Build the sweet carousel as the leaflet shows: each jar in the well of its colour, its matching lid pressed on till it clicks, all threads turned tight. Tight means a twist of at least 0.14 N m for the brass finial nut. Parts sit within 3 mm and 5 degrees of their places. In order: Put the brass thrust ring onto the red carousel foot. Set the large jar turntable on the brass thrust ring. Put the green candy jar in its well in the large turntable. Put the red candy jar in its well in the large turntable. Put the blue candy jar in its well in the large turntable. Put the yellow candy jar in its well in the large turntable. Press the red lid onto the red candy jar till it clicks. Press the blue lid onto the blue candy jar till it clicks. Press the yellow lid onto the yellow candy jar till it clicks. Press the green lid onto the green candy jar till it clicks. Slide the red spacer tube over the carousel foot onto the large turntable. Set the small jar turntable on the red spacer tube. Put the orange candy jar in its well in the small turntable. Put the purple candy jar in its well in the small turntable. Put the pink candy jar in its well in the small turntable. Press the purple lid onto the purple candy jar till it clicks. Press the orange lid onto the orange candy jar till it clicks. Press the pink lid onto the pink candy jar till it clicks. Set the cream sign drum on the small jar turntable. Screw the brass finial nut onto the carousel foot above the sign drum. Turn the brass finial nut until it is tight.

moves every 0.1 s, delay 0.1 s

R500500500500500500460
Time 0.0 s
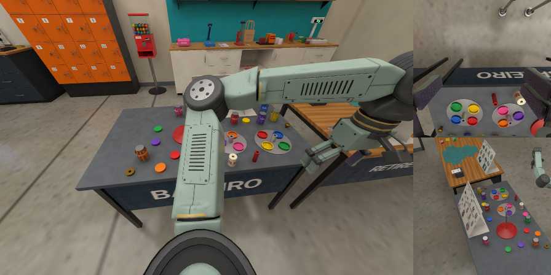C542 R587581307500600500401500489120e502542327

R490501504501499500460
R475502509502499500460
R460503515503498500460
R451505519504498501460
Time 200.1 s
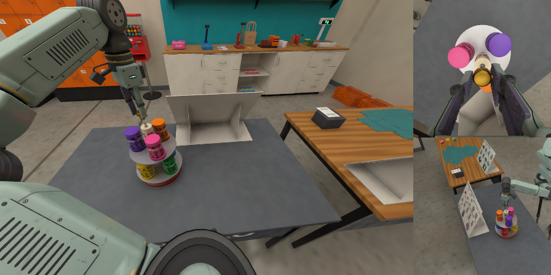C542 R444562351500600500427500568030e425535269

R501513502
R501512501
R500511500
R500510500
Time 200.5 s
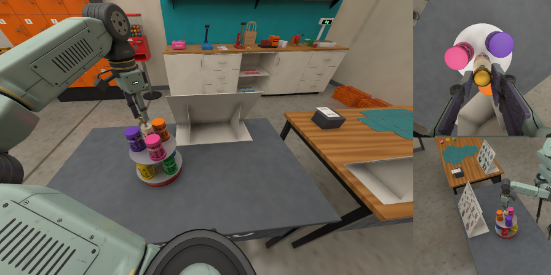C542 R444567351500600500427500568030e423537269

hold
R500502500
hold
hold
R500501501500506500500
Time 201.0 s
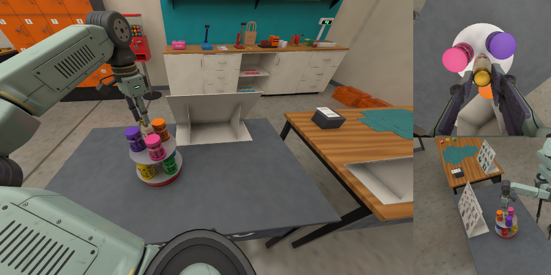C542 R444569351500600500427500568030e423538268

R500501501500514500500
R500501501500532500500
R501501501500548500500
R501501501500558500500
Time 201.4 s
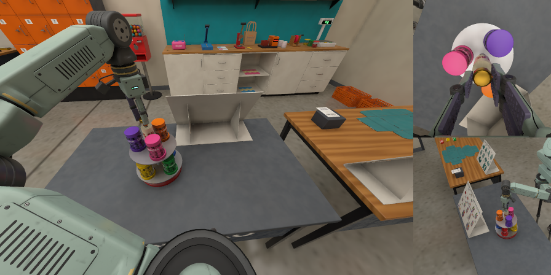C542 R444569351500600500443500582030e422539269

R500501501500560499500e497507503
R500501501500559499500
R500501501500559500500e500501500
R501501501500560500500e499503501
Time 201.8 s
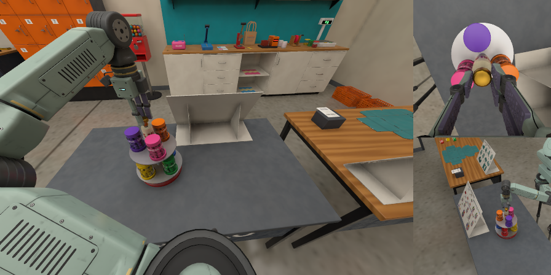C542 R444570351500600500520500598030e421543271

R501501501500559500500e501497498
R501501501500559500500
R501501501500559499500e501498499
R501501501500560499500
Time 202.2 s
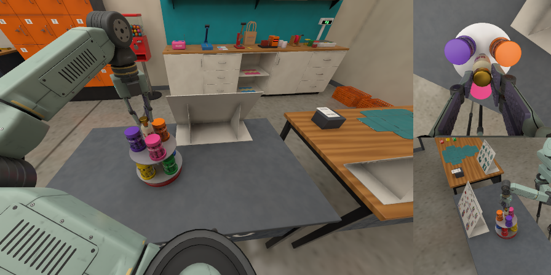C542 R444569351500600500586500551030e421544271

R501501501500559500500e501496498
R501501501500559500500
R501501501500558500500e500500500
R501501501500559500500e500501500
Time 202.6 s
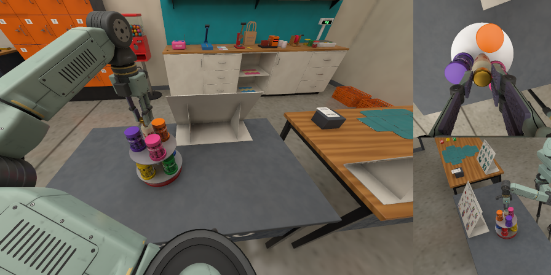C542 R444570351500600500595500470030e421543271

R501501501500559499500e500498498
R501501501500560499500e500500500
R501501500500560500500e500499499
R501501500500560500500e500501500
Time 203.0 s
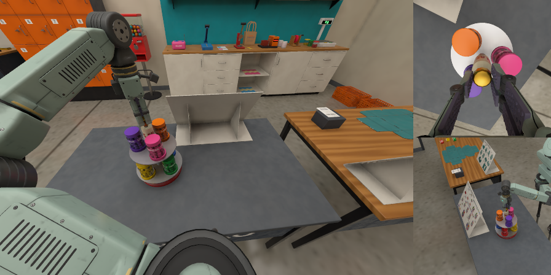C542 R444570351500600500542500409030e421543271

R501501500500558500500e500499499
R501501501500558500500e500500500
R501501501500560500500e499503502
R501501501500559499500e500501500
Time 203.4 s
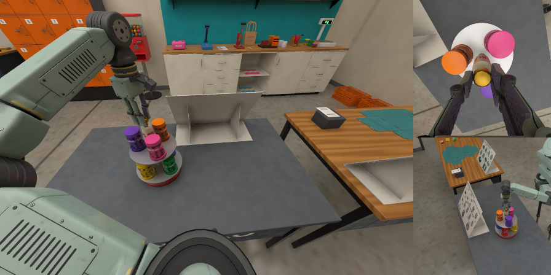C542 R444570351500600500460500408030e421543271

R500501500500558499500e500500501
R500501500500559500500e500499499
R501501500500555500500
R501501501500536500500
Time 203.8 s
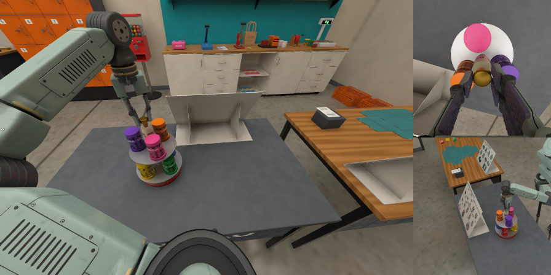C542 R444570351500600500405500468030e421543271

hold
hold
hold
R500501501500494500510
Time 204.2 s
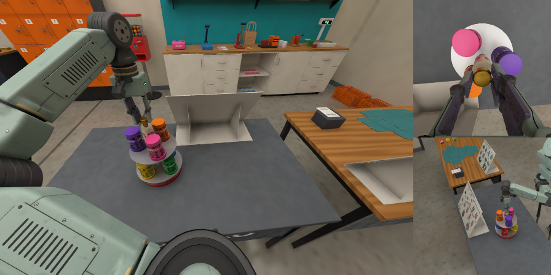C542 R444570351500600500400500500030e420545272

R500500501500486500509e501493496
R500499500500468500500
R500499499501452500500
R500500500501443500500
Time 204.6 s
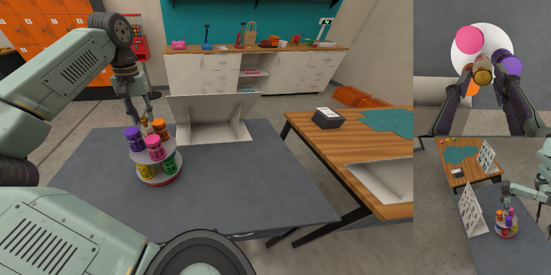C542 R444570351500600499402499478039e421543271

R500500500500441500500e508480490
R500499500500441500500e506487494
R500499500500441500500e503493496
R500500500500441500500e500499499
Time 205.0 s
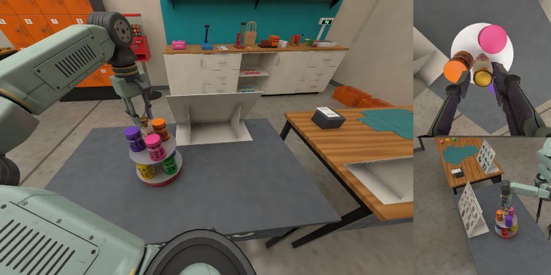C542 R444569351499600500449499414039e424536268

R499501500500441500500e500498498
R500500500501441500500e498503500
R500500500501440500500e499502499
R500500500500442500500e499503501
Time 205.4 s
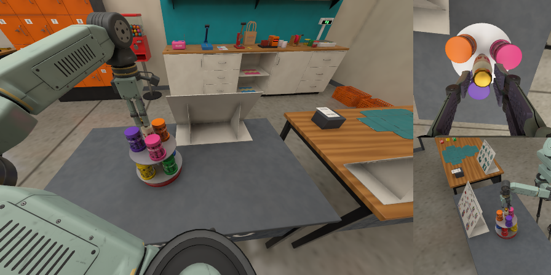C542 R444570351500600500530500405039e424536268

R500500500500441500500e501498500
R500500500500441500500e500500500
R500500499500441500500e499502501
R500500500500441500500e500501500
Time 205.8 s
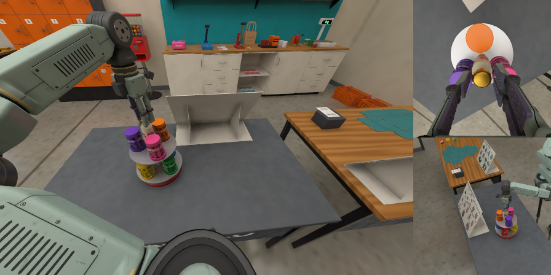C542 R444570351500600500591500458039e424536268

R500500500500441500500e500499500
R500500500500442500500e501498499
R500500500500440500500e499502501
R500500500500442500500e501499499
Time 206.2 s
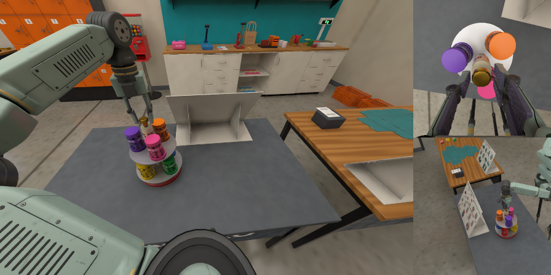C542 R444570351500600500592500540039e424536268

R500500500500442500500e500500501
R500500500500442500500e500500500
R500500500500440500500e499502501
R500500500500440500500e501498499
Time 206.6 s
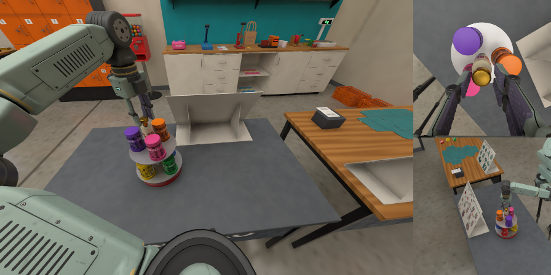C542 R444569351500600500533500594039e423536268

R500500500500444500500e499501501
R500500500500464500500
hold
hold
